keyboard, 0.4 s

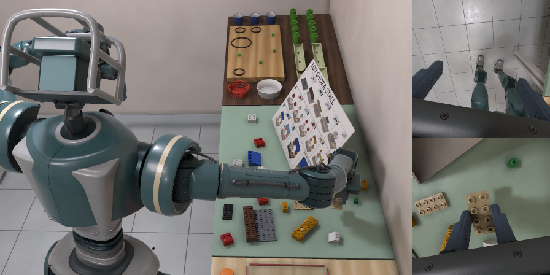R 340 1183 1042, 4 99 17, 98 -1 -20, 31. L -373 904 1286, 0 100 0, 93 0 -38, 110. Base. Camera 1257, -4 65 76, 100 6 0

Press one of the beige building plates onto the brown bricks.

R> a97 r21 s20 q5 x31
